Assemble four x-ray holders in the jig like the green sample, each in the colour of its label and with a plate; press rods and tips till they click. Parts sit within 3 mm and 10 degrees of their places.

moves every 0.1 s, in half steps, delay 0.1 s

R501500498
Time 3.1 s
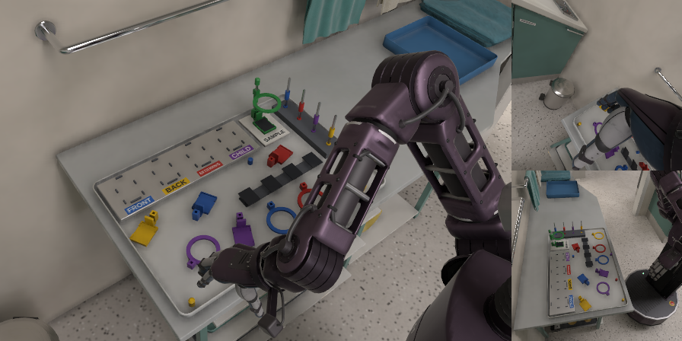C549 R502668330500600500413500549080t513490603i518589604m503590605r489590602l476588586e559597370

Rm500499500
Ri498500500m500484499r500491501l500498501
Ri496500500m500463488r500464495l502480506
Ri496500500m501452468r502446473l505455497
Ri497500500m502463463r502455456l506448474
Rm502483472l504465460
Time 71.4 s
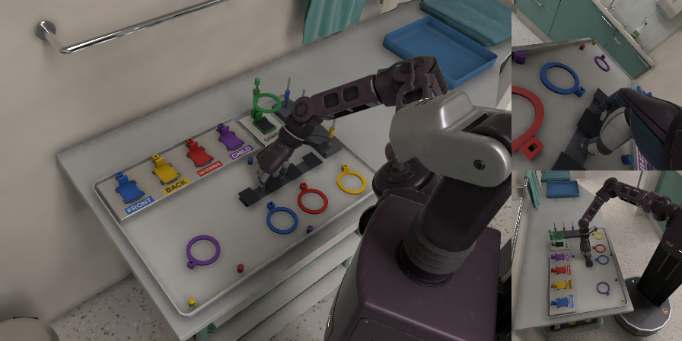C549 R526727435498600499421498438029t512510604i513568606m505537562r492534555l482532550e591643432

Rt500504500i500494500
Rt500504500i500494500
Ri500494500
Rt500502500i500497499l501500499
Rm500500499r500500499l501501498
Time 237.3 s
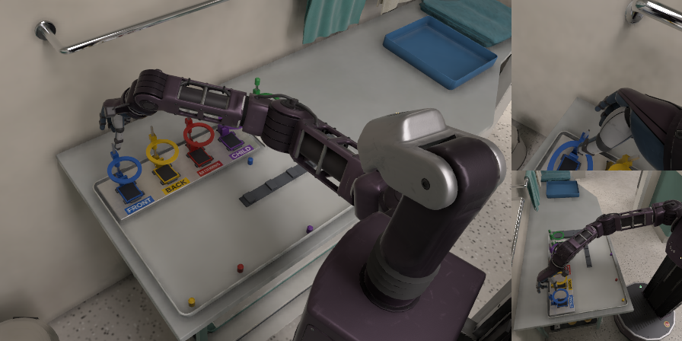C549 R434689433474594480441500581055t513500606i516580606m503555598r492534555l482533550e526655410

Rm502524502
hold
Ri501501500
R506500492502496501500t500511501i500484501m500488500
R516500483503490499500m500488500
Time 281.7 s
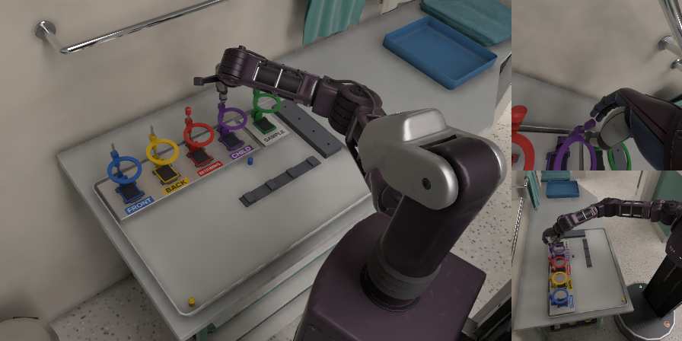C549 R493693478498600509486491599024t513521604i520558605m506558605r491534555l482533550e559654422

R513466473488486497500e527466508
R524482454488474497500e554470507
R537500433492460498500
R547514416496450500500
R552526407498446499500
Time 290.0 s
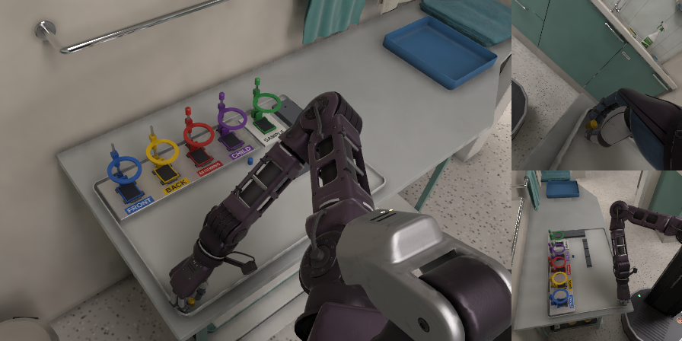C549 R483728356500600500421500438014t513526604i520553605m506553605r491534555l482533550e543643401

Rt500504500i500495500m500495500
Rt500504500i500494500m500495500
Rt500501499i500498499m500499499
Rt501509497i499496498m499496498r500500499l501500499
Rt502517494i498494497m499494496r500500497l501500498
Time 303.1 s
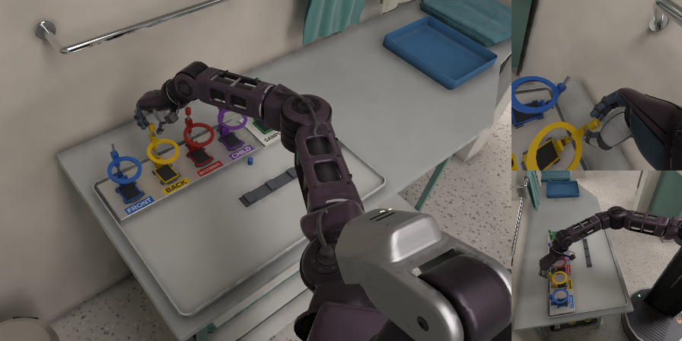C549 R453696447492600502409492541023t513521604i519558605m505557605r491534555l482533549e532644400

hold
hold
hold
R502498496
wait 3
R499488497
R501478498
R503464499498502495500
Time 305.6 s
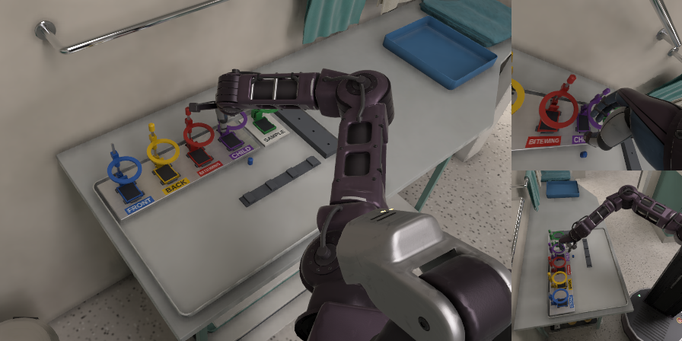C549 R496695452500600500495500600023t513521604i519558605m506557605r491534555l482533550e555629399

R561552506501546498500
R548568503501538498500
R535584503500526500500
R522590501500518500500
R513570498501510498500
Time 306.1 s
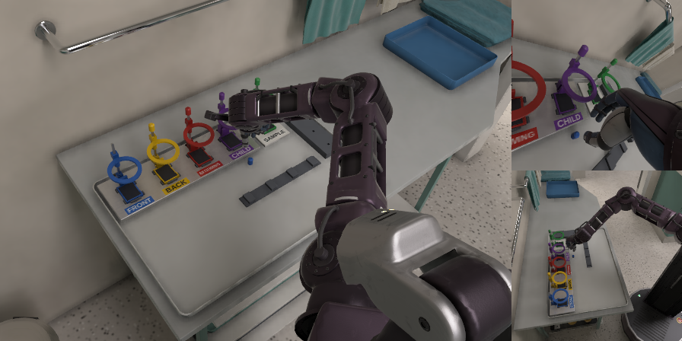C549 R511711454500600500533500595023t513521604i519558605m506557605r491534555l482533550e553631399

R506544497501506498500
R504520497
R501506498500500500500
hold
hold
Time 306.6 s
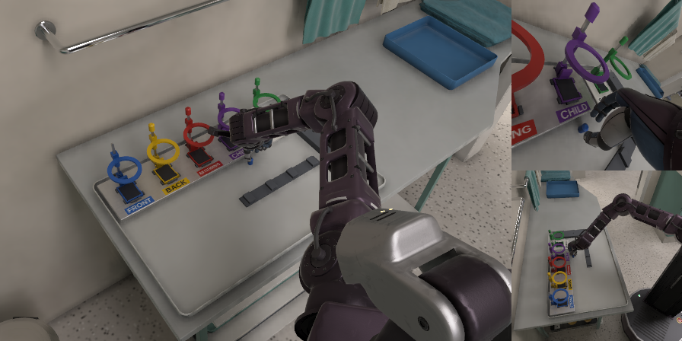C549 R513722454500600500538500593023t513521604i519558605m506557605r491534555l482533550e548636400

hold
hold
R496498498
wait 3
R499512497
R498524499
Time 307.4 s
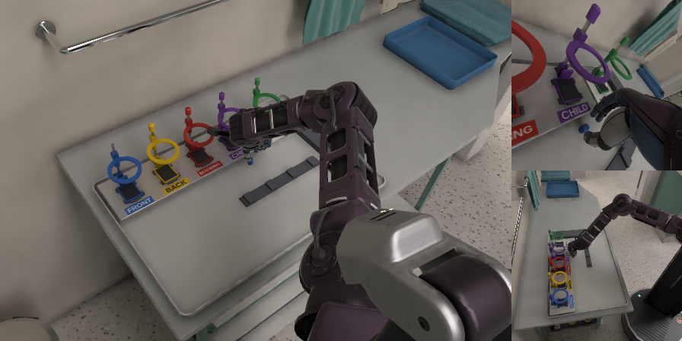C549 R512722454500600500537500593023t513521604i519558605m506557605r491534555l482533550e548637400

R498528499
R501520498
R501510498500500500500
hold
R499500497
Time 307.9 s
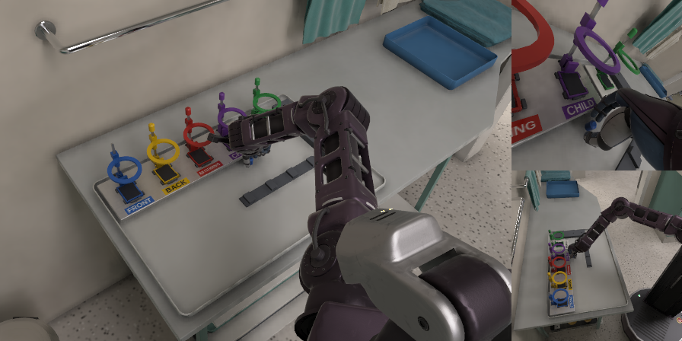C549 R512727454500600500538500593023t513521604i519558605m506557605r491534555l482533550e546640401

hold
Rt500504500i500496500m500495500
hold
Ri500496500
Rt500503500i500495500m500495500
Rt500503500m500495500
Rt500503500i500495500
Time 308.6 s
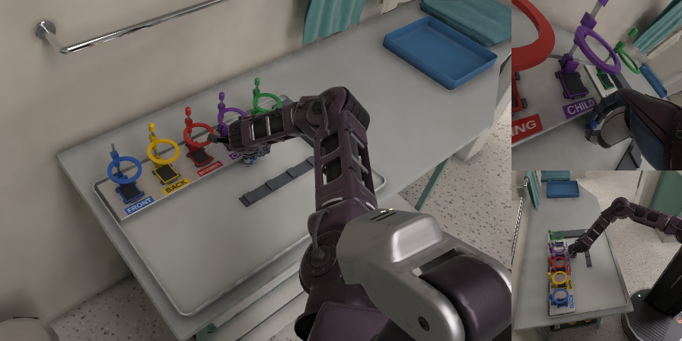C549 R512727454500600500537500593014t513525604i519553605m506552605r491534555l482533550e546640401

Rt500503500i500495500m500495500
Rt500499500i500495500m500497500
Rt500503499i500499499m500499499
Rt501511497i499496498m499496498r500500498l501500499
Rt502519493i499494497m499494496l501500498
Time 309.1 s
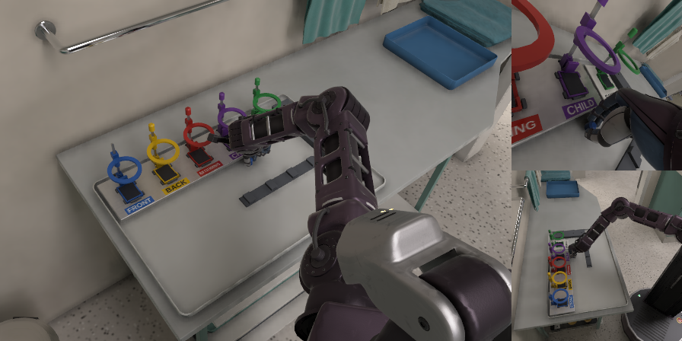C549 R512727454500600500538500593009t513525605i520548606m506547605r491534555l482533550e546640400

Rt502520493i499492497m499492496r500500497
Ri498490496l501500498
Rt501517494m500491496r500500498l501500498
Rt501516494r500500498
Rr500500498l500500498
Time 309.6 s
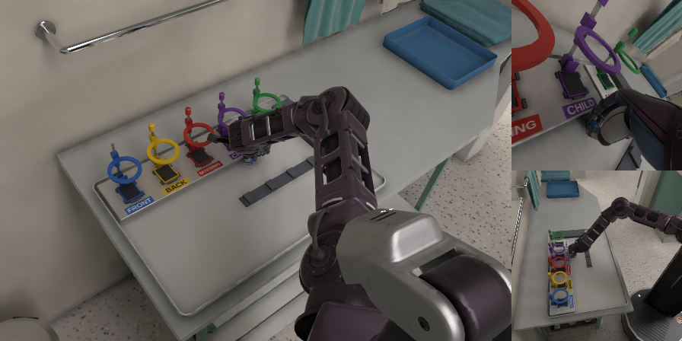C549 R512727454500600500537500593005t513530604i520548605m505547605r491534552l483533547e546640401

hold
R499496497r500500498l500500498
R499488497
R498476499
R495452497500496500500r500501498l500501499
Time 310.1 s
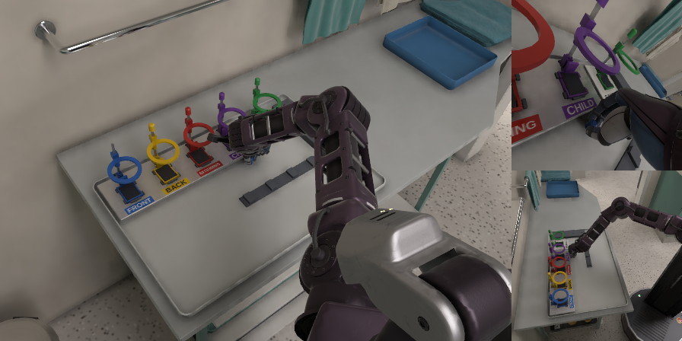C549 R512727454500600500538500593005t513530604i520548605m505547605r492533550l482533545e546639400

R489426494500494500500
R480406491500490500500e535466494
R469402490500484500500e533476493
R453414486500474500500e522480494
R437434482500464500500e505492498
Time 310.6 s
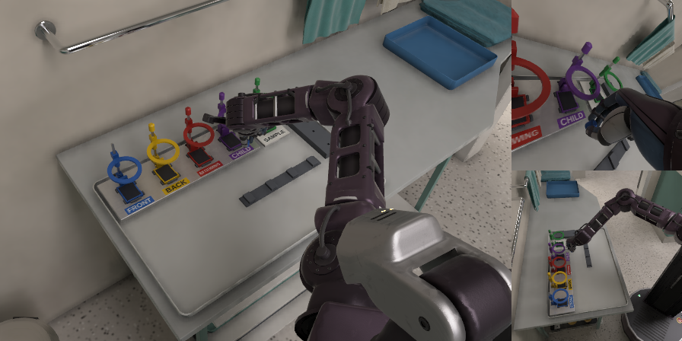C549 R508707453500600500530500595005t513530604i520549605m505547605r492534548l482534544e554632399

R423454479498456499500
R411468475500450500500
R408474473500448500500
R408474473499448502500
R407474475499448502500
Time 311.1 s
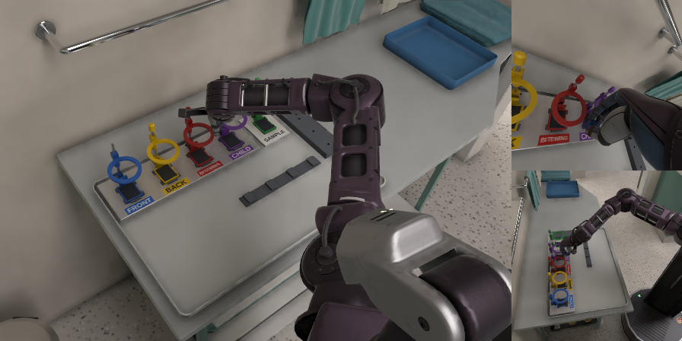C549 R488695447501600500491500600005t513530604i520549605m505547605r492534548l482534544e552632400

R407474475502446501500
R408476473500446500500
R408478473500448500500
R408482473500448500500
R408486473501448503500
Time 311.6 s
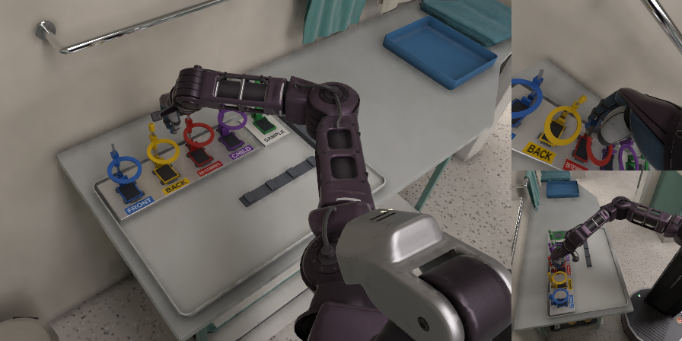C549 R466689442501600500450501586005t513530604i520549605m505547605r492534548l482534544e541638401

R408492473501448503500
R410496474502448501500
R419502474501452503500
R431506476500458504500
R454506484500472504500
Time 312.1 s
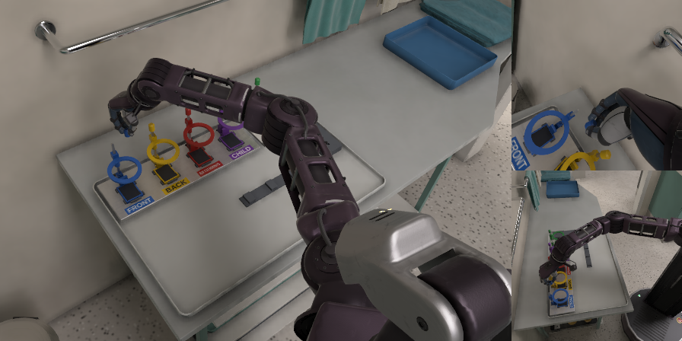C549 R440687435500600500414500551005t513530604i520549605m505547605r492534548l482534544e523646399

R475508491500484504500
R491504495
hold
hold
hold
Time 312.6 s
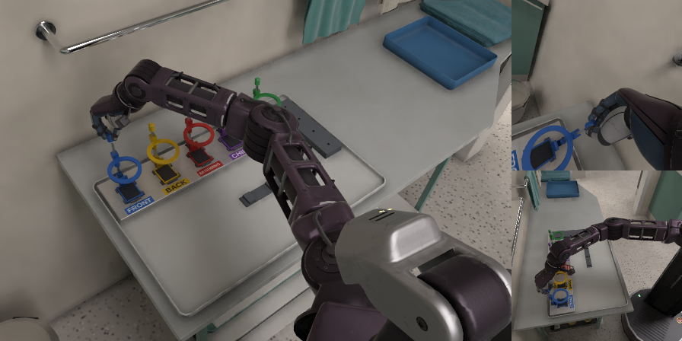C549 R433689433497600499407498538005t513530604i520549605m505547605r492534548l482534544e517648397

hold
hold
R504498497
hold
hold
Rt500516494r500501499l500501499
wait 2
R501502498501498498500
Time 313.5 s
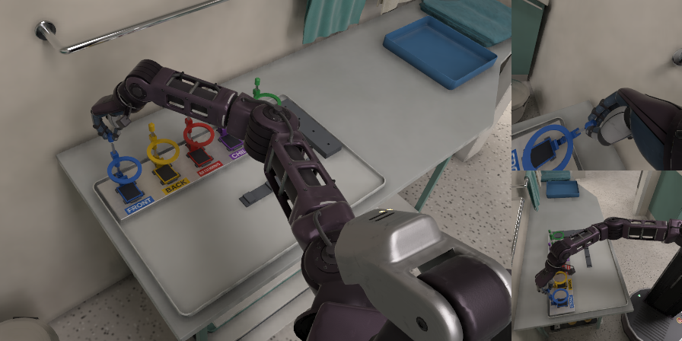C549 R433689433497600499407498538005t513530604i520548605m505547605r492535547l482535543e517648397

R499508497504498497500
R500512496
R502514496
R503512499e503500499
R501508498e500496500
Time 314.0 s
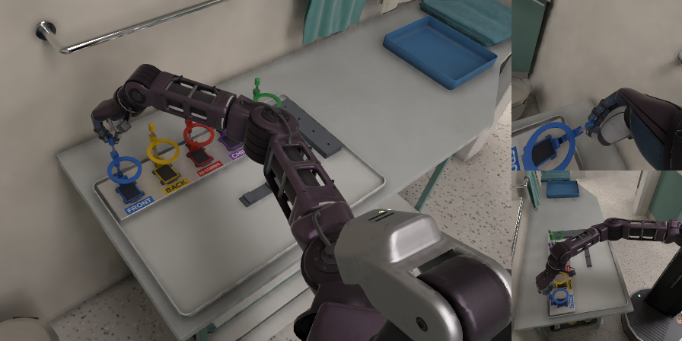C549 R433692433498600500407498537005t513530604i520548605m505547605r492535547l482535543e517649397

hold
hold
R501502498
hold
R500502496503500499500
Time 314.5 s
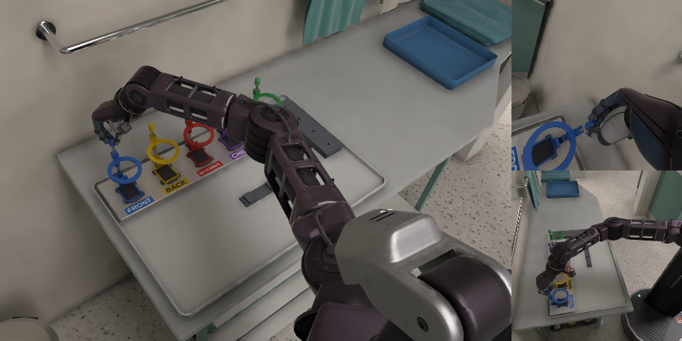C549 R433693433498600500407498537005t513530604i520548605m505547605r492535547l482535543e517648397

R500502496507500499500
R500504496509500500500
R500506496508500498500
R502508496
R502510496503500499500
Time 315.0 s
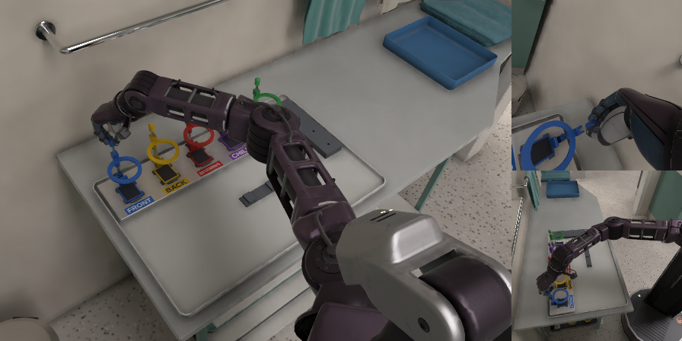C549 R433693432499600506407497537005t513530604i520548605m505547605r492535547l482535543e518648397

R501510498
hold
hold
R502508496501500503500
R504508497499500506500
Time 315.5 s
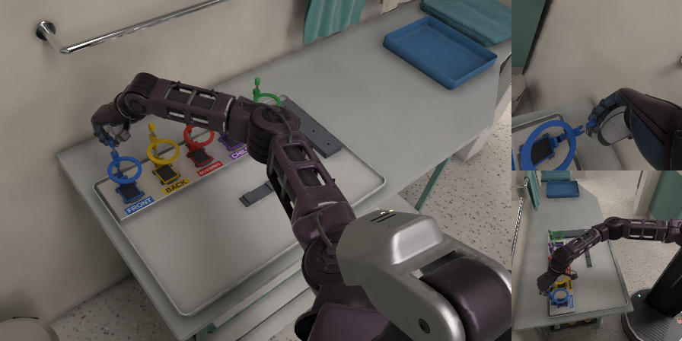C549 R433694432498600507407496537005t513530604i520548605m505547605r492535547l482535543e518649397

R505508498498500508500
R504508497498500508500
R504510497500500504500
hold
R501510498
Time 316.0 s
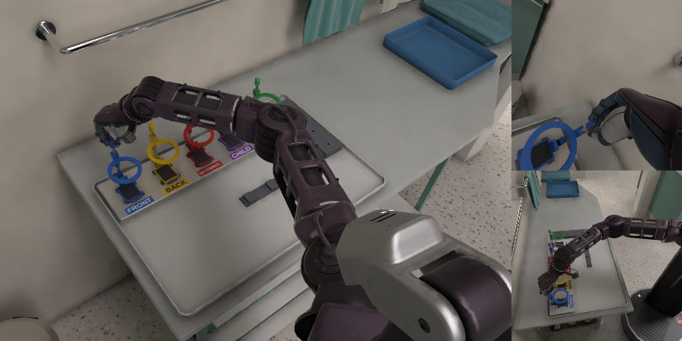C549 R434694432492599507408490537005t512530604i520548605m505547605r492535547l482535543e521649398

hold
hold
R503508499499500502500
R503508499498502504500
R503510499498502504500
R501510498498500504500
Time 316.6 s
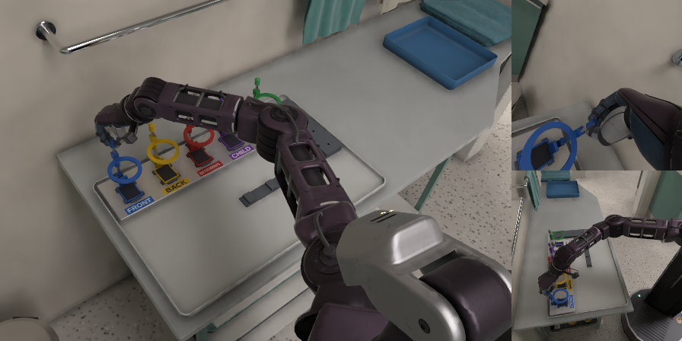C549 R434694432490599506408488538005t512530604i520548605m505547605r492535547l482535543e522649398

R502510496
R502512496
hold
hold
hold
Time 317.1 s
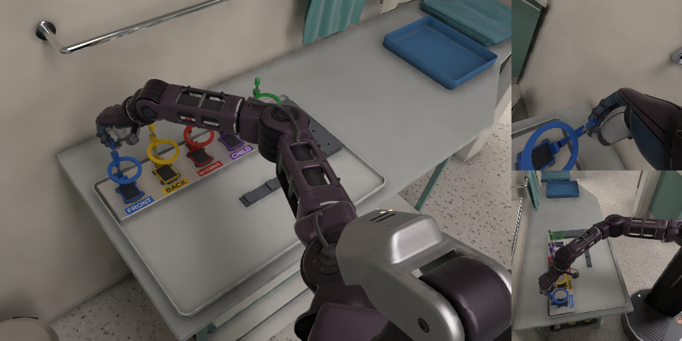C549 R434695432488599505408487538005t512530604i520548605m505547605r492535547l482535543e523649398

hold
R501506498499500497500
R501508498
R501510498499500497500
hold
R501510498
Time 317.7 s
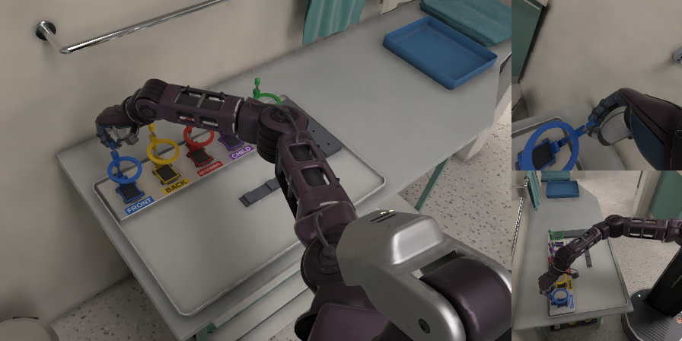C549 R434695432489599505408488538004t512530604i520548605m505547605r492535547l482535543e522649398

hold
Rt502515495i498490496m499491495r500501500
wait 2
R502502496
R502496496
hold
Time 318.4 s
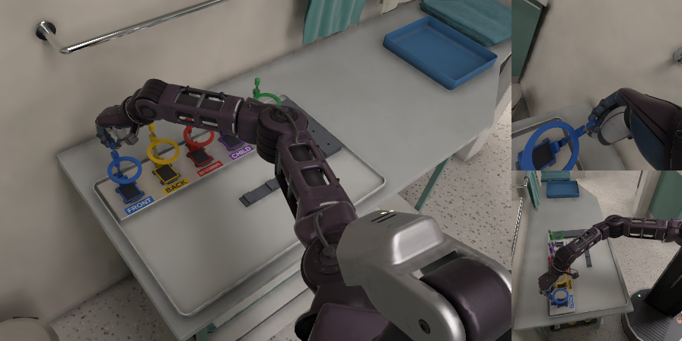C549 R434695432489599505408488538004t513530604i520548605m505547604r492536547l482535543e522649398

hold
hold
R501502498
hold
hold
hold
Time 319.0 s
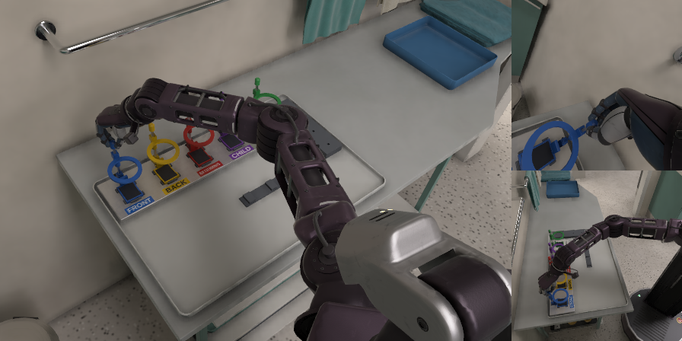C549 R434695433490599505408489538004t513530604i520548605m505546604r492536547l482535543e522649398

Rt501508497i499495498m500496498
Rt500499500i500499500m500499500
Rt500498500i500502500m500502500
Rt500496500i500504500m500504500
Rt500493500i500508500m500510500r500500501l500500501
Rt500493500i500509500m500511500r500499504l501498502
Ri500506500m501507500r500499503l500498504
Ri500502500r500498505l500499503
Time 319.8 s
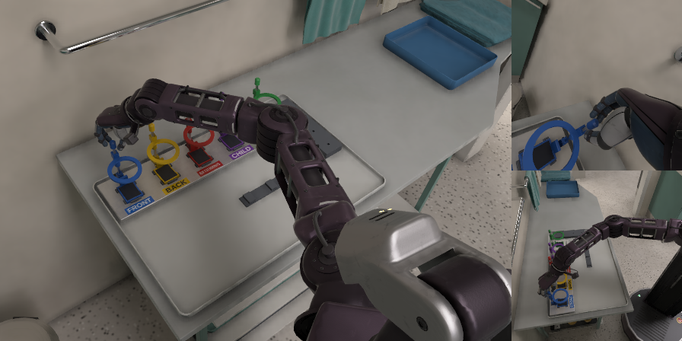C549 R434696433490599505408489538020t513523604i520556605m505555605r492536548l482534544e522649398

Rr500500503l500500502
Rr500500503l500501503
Rr500500502
hold
Rr500500501
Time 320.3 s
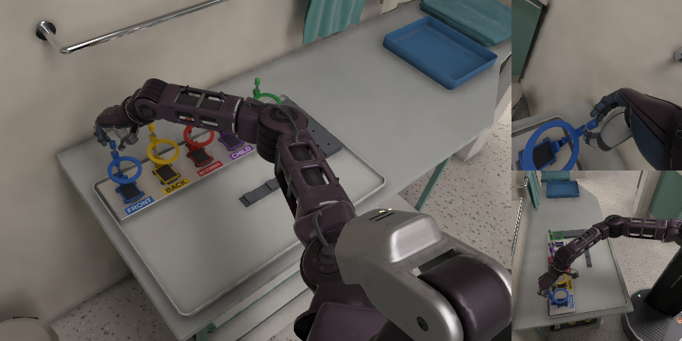C549 R434696433490599505408489538025t513521604i520558605m506558605r492534554l482534549e522649398

R500492496r500500501l501499501
R500484496
R504470493
R510454485499500497500
R524448468498500495500
R543448446498500492500
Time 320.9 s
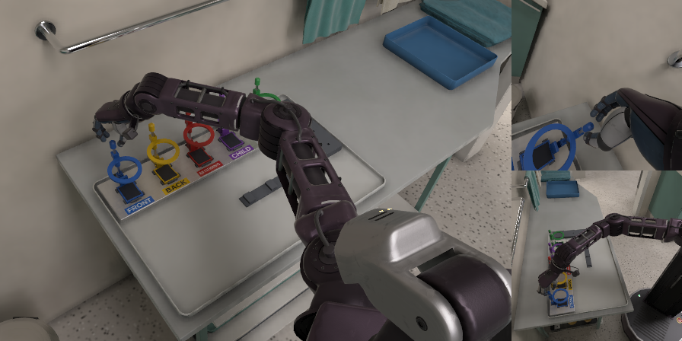C549 R434691432490599505408489538025t513521604i520558605m506558605r492534555l482533550e524647399

R555452428496500491500
R561456421494500490500
R554466429494500490500
R538476446496498491500
R522488468
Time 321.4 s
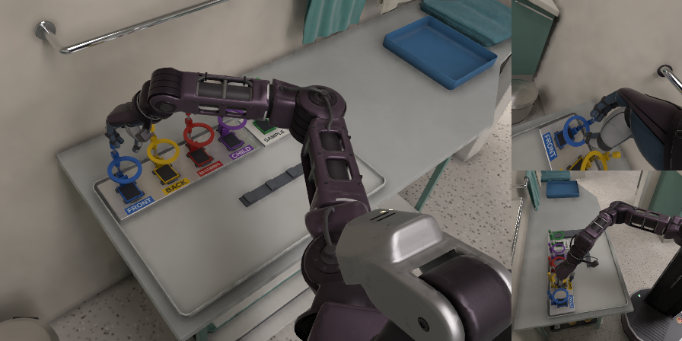C549 R448678415498600502408497538025t513521604i520558605m506558605r492534555l482533550e537639401

R508496486
hold
hold
R501498498
hold
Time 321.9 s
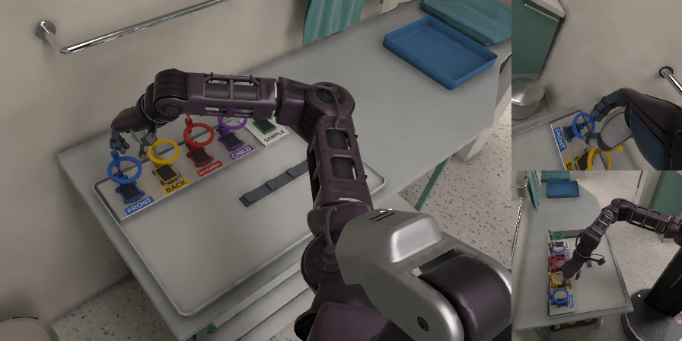C549 R451677411500600501407500537025t513521604i520558605m506558605r492534555l482533550e540638401

hold
hold
hold
hold
hold
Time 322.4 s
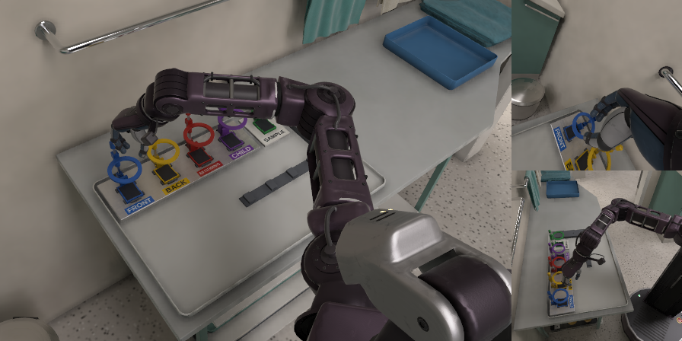C549 R451677411500600501407500537025t513521604i520558605m506558605r492534555l482533550e540638401

done
